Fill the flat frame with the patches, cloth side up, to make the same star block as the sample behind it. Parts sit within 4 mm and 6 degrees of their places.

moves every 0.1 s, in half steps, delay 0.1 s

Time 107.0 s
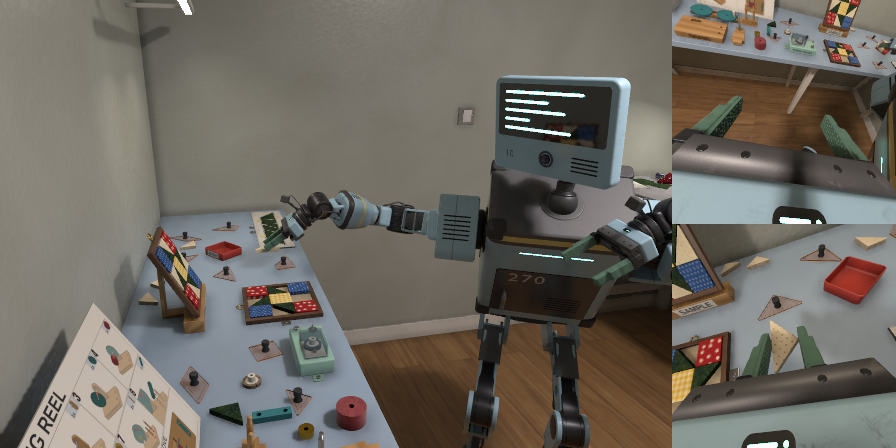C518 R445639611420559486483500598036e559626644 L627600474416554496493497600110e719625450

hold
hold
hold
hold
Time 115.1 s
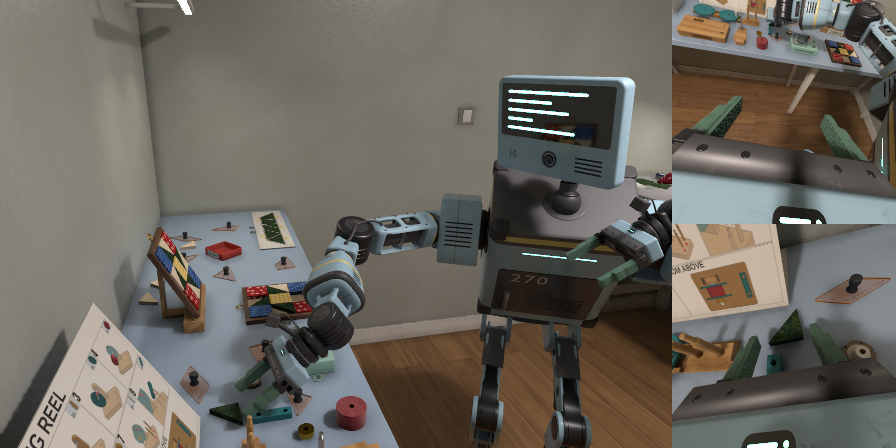C518 R454652439422557473467500594069e512604528 L628600474416554496493497600110e720625450

R488514495
R494516497
R497518499
R500512500
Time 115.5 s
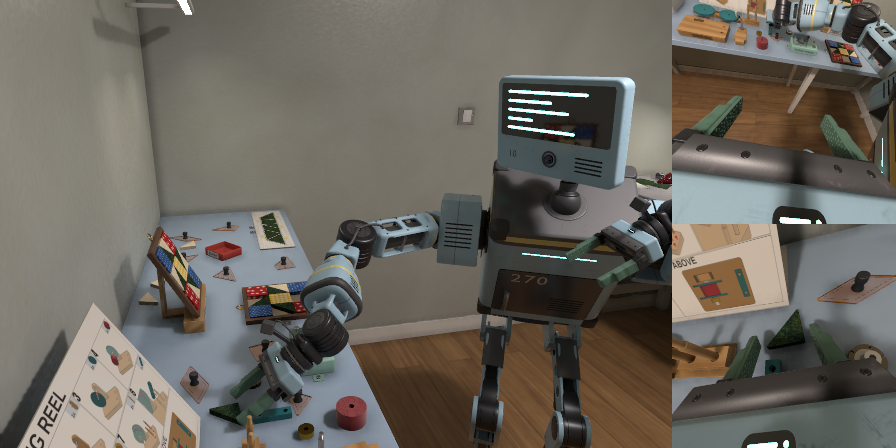C518 R453655439422557473467500594069e513605526 L628600474416554496493497600110e720625450

R500506500
hold
hold
R499500498500502500479
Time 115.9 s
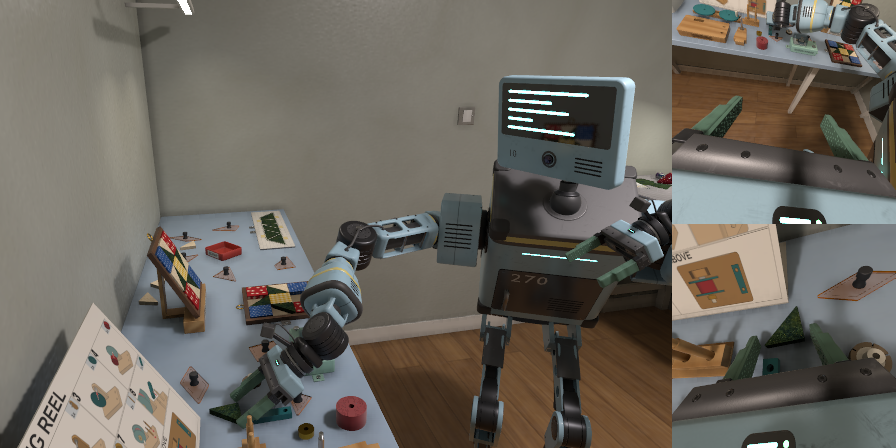C518 R452656439422556473467500594069e513606526 L628600474416554496493497600110e720625450

hold
hold
hold
hold
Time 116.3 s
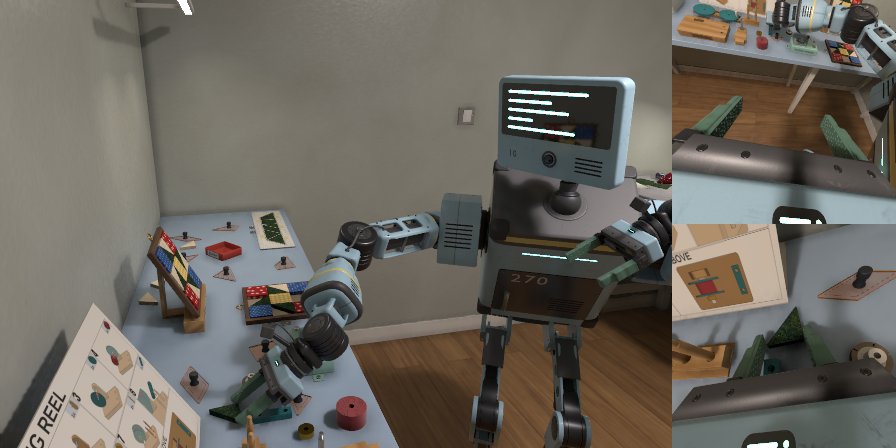C518 R452656438422556473468500595051e513606526 L628600474416554496493497600110e720625450

hold
R503488501500498500495
R505476501500496500500
R516466504500490500504
R533462506502482499500
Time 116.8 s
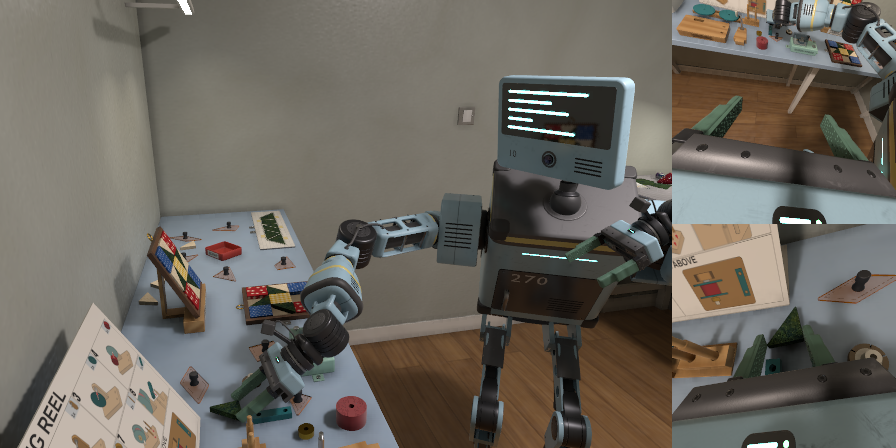C518 R454653438423556471466500594051e512603529 L628600474416554496493497600110e720625450

R557460511500474500500
R577464514500470500504
R587472515500466500500e478494570
R591476515500464500500
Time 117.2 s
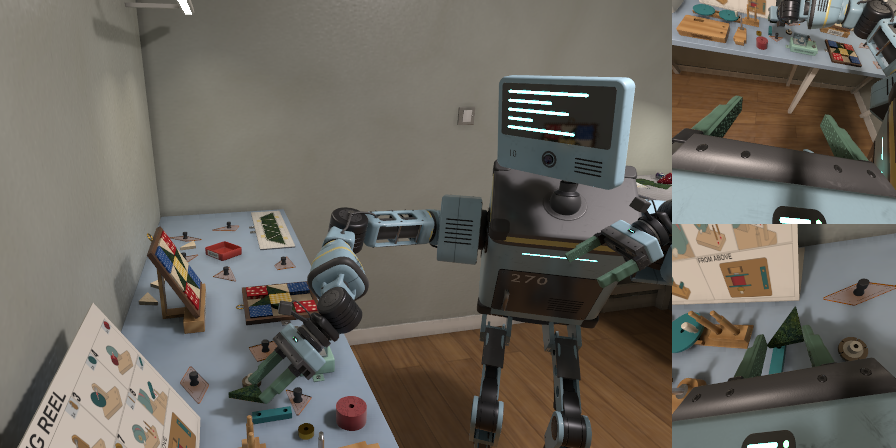C518 R467644441430556457448500585050e507599543 L628600474416554496493497600110e720625450

R592482517500466500500
R594482516500466500500
R594486516502464499500
R595488517501464497500
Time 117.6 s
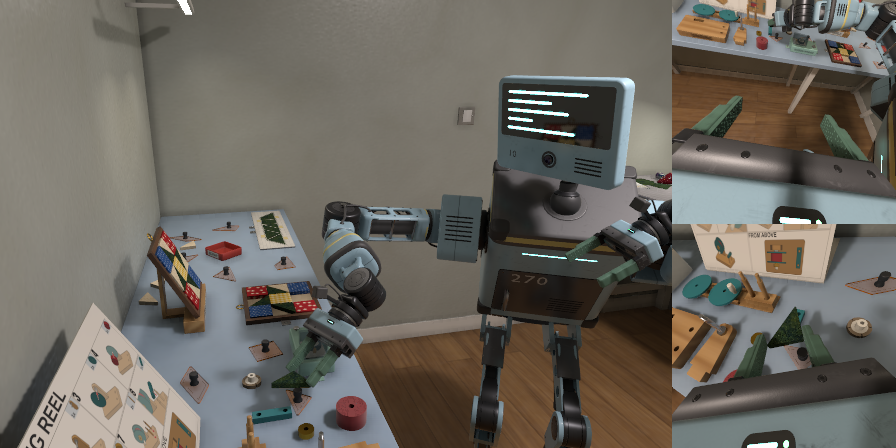C518 R487640445443556440427499569050e504599554 L628600474416554496493497600110e720625450

R595490517499464498500
R594492516500466500500
R590494516500468500500
R581492514500470500500
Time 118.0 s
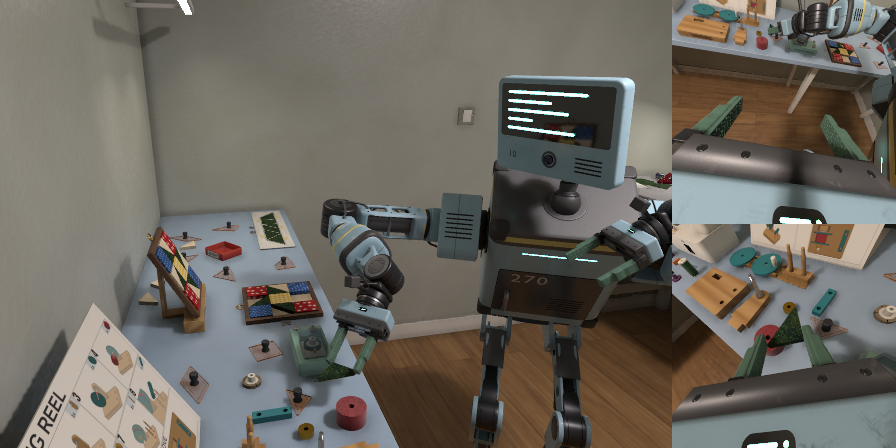C518 R508638448460556428412499547050e503599561 L628600474416554496493497600110e720625450

R567494512499474498500e498508517
R553496509499480498500e500506512
R535500505502486499500e499504505
R520498503502492499500
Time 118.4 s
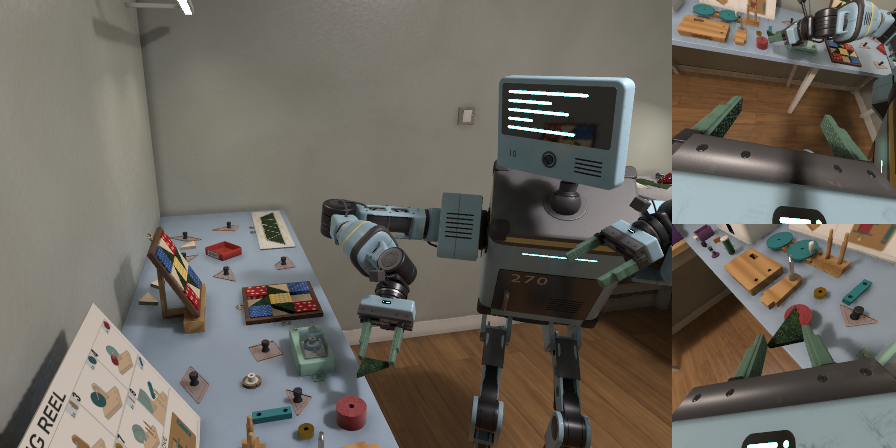C518 R521637451474556422405500531050e503600564 L628600474416554496493497600110e720625450

R508500502500496500500
hold
R500500500
hold
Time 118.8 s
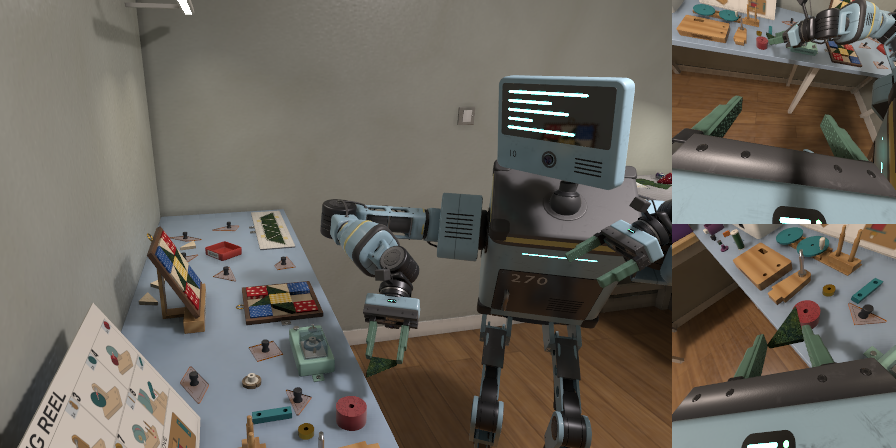C518 R523637451476557421404500529050e503601564 L628600474416554496493497600110e720625450

hold
B499498499
B498495498
B497492498
B496490497
B495487495
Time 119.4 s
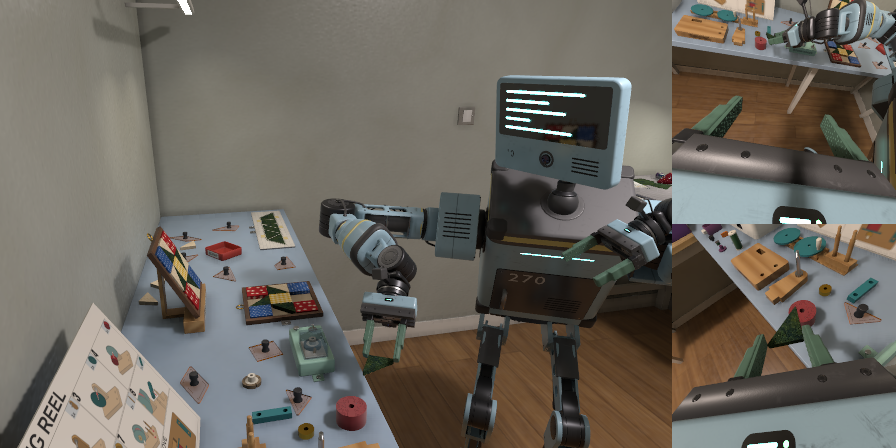C518 R520637453476557421404500529050e501601567 L625600475416554496493497600110e717625452

R500500500 B493484494
B492480493
B491478492
B490476491
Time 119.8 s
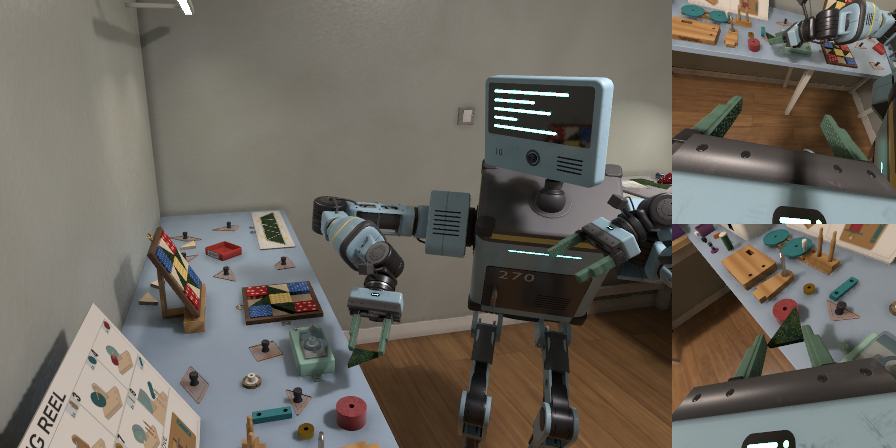C518 R512637461474557422405500531050e494601576 L617600481416554498495497600110e707625456

B489473491
B488471490
B487469489
B487467489
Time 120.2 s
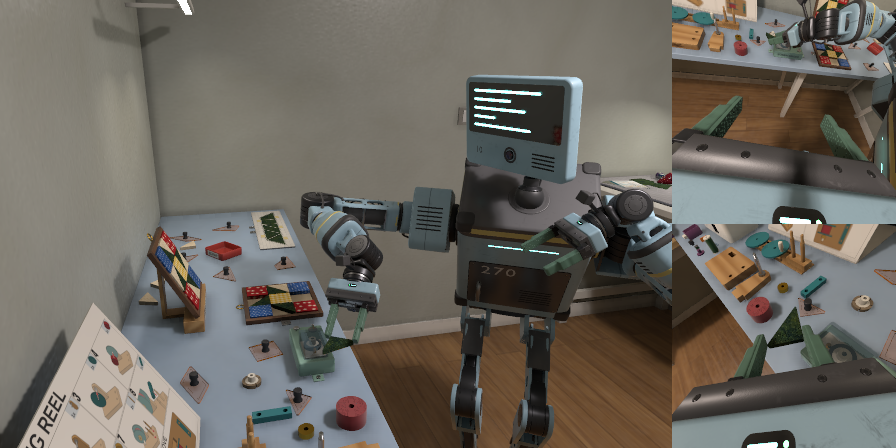C518 R498637473472557423406500534050e483601589 L604600490416554500498497600110e693625463

B486466488
B485465487
B485463487
B485462487
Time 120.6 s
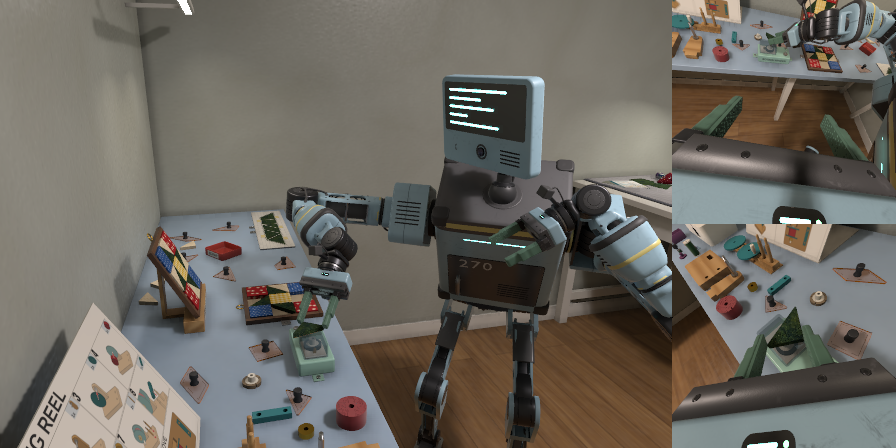C518 R482637490469557424407500537050e471601606 L588600503416554504502497600110e676625472

B484462487
B484461486
B484461486
B484461486
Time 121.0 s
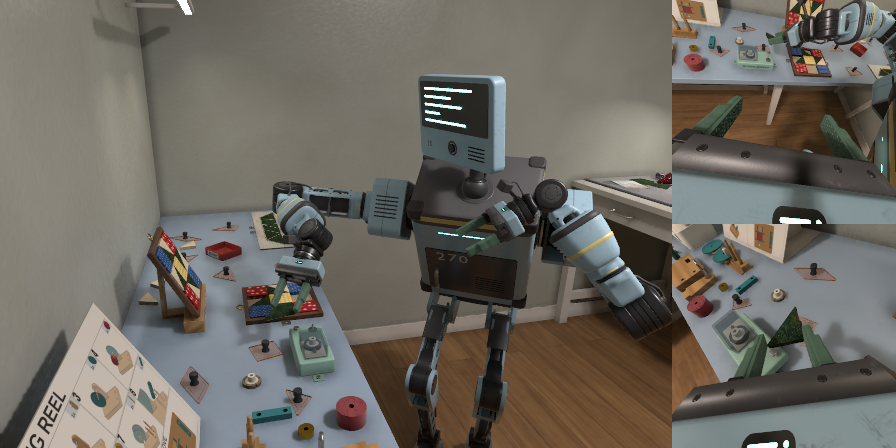C518 R465637508466557425409500541050e459601626 L571600517416554507506497600110e658625483

B484461487
B484462487
B484463487
B485464487
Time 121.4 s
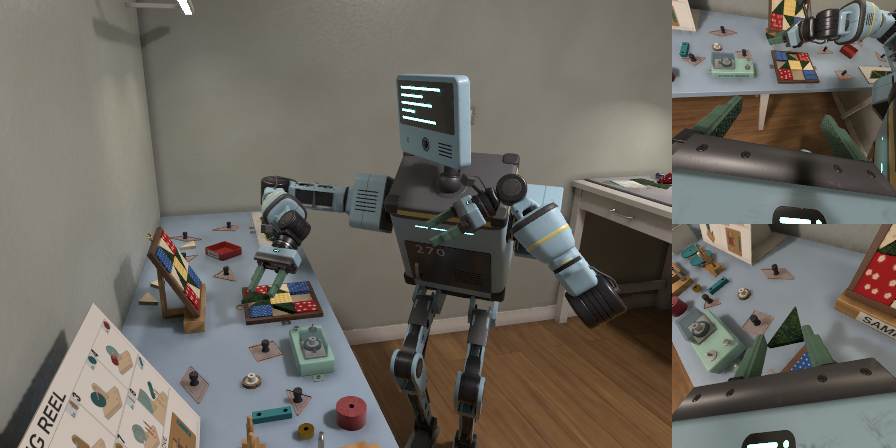C518 R448637528463557426411500545050e447601645 L555600532417555510510497599110e640625494

B486465487
B486466488
B487468489
B488470490
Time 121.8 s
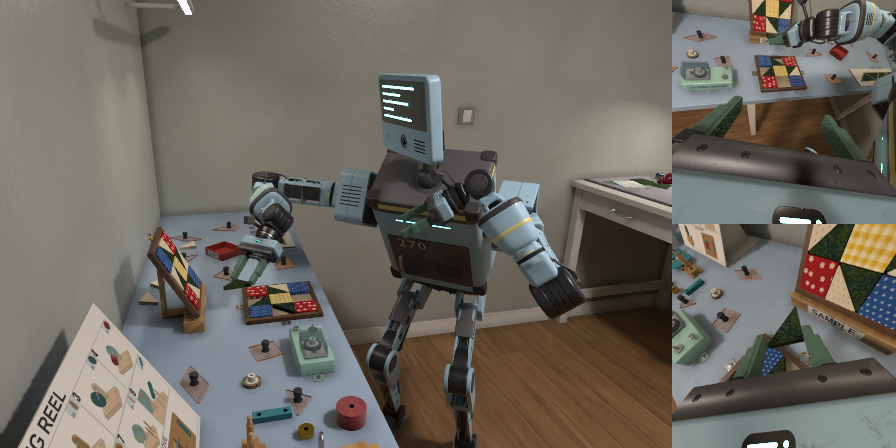C518 R434637546460557428412500548050e437601663 L541600546417555514514497599110e625625505

B489472490
B489474491
B490477492
B491480493
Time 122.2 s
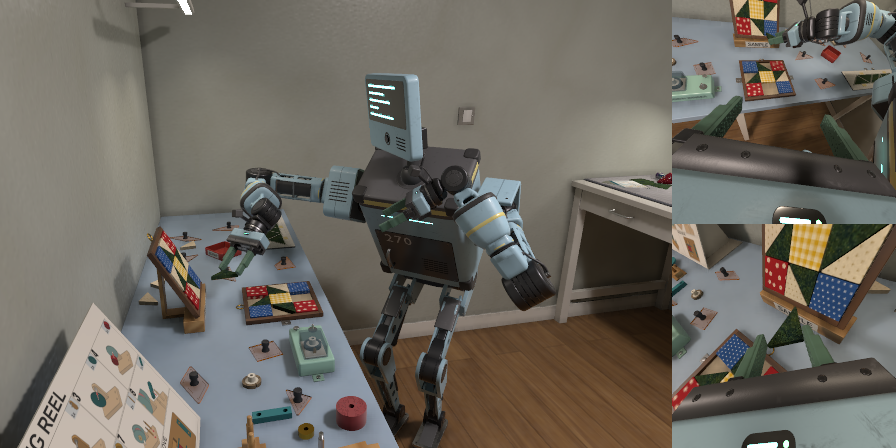C518 R423637561458557429414500551050e430601677 L530600558418555516517497598110e613625514

B493482493
B494485494
B495488496
B496491497
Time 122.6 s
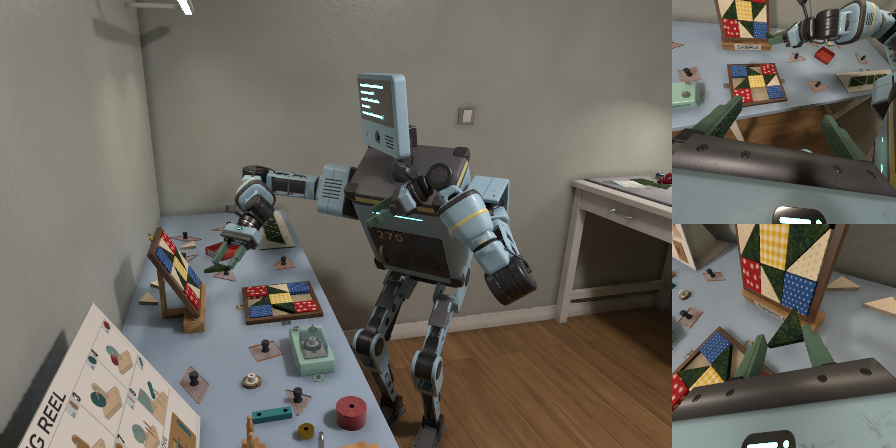C518 R417637570457557430415500552050e427601685 L524600565418555517519497598110e607625519

B498494498
B499497499
hold
hold
